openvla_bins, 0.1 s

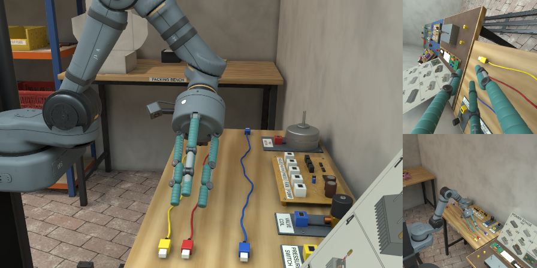R -22 105 661, -10 83 -55, -82 24 51, 39. Base. Camera 406, 1 -94 -34

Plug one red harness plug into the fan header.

129 134 130 128 128 128 78 128 128 128
